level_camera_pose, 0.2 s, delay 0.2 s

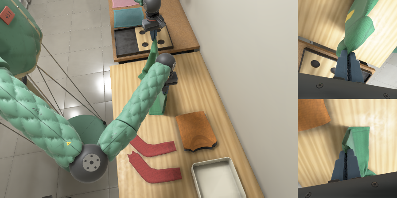R 29 847 612, -1 100 0, -99 -1 -16, 3. L -20 759 925, 0 100 0, -94 0 -35, 4. Base. Camera 1073, -5 83 56, 100 6 0
R507712403499600500401499484003 L495690481500600500406500465004 B500500500

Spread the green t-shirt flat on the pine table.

R517720404499600500401499484004 L505698482500600500406500465004
